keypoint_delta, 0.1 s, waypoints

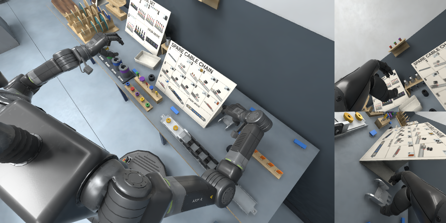R 313 755 352, 21 97 15, -57 0 82, 74, tips 15 2 125, 23 91 126, 6 91 125, -10 40 66, -21 39 60. L -247 487 594, 50 71 50, -50 71 -50, 41, tips 15 -19 124, 24 -75 125, 6 -74 125, -10 -40 66, -22 -39 59. Base. Camera 817, -3 88 46, 100 3 0

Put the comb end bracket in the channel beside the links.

R499519500504500497499499505t500500500i500500500m500501500r500500501l500500500 L500500499498503499503496503t500500500i501500501m500499500r500500499l500500500 B500500500
